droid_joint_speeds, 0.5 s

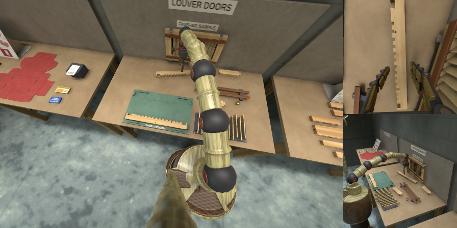R joints -18 63 6 36 0 74 94, 831 262 92, 0 0 -100, 97 24 0, 64. Torso joints 267. Base. Head 11 66. Camera 41 206 846, 39 7 -92, 19 -98 0

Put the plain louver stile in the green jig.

[0.00, 0.13, 0.04, -0.04, 0.00, -0.12, 0.00, 0.82, 0.000, 0.000, 0.000, 0.000, 0.00, 0.00]
